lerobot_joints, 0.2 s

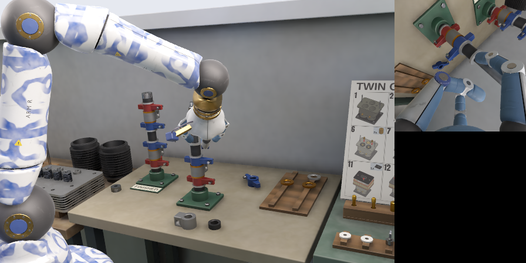R joints 30 7 1 112 48 64 -100, 491 -50 955, 40 54 -74, 52 53 67, 51, tips 0 29 102, 31 18 147, -31 18 147. Torso joints 379. Base. Camera -173 -727 1268, 66 69 -28, 70 -71 -9
{"j1.pos": 30.2, "j2.pos": 7.5, "j3.pos": 1.0, "j4.pos": 111.9, "j5.pos": 47.6, "j6.pos": 64.1, "j7.pos": -100.0, "grip.pos": 36, "thumb_x.pos": 0.0, "thumb_y.pos": 28.8, "thumb_z.pos": 102.5, "index_x.pos": 30.6, "index_y.pos": 17.9, "index_z.pos": 146.6, "middle_x.pos": -31.0, "middle_y.pos": 17.8, "middle_z.pos": 146.6, "t1.pos": 378.9, "forward.pos": 0.0, "left.pos": 0.0, "turn_left.pos": 0.0}

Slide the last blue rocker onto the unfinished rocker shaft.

{"j1.pos": 31.5, "j2.pos": 13.2, "j3.pos": 0.3, "j4.pos": 106.1, "j5.pos": 47.9, "j6.pos": 66.4, "j7.pos": -103.5, "grip.pos": 36, "thumb_x.pos": 0.0, "thumb_y.pos": 28.8, "thumb_z.pos": 102.4, "index_x.pos": 30.6, "index_y.pos": 18.0, "index_z.pos": 146.5, "middle_x.pos": -30.8, "middle_y.pos": 18.0, "middle_z.pos": 146.7, "t1.pos": 378.9, "forward.pos": 0.1, "left.pos": 0.1, "turn_left.pos": 0.0}
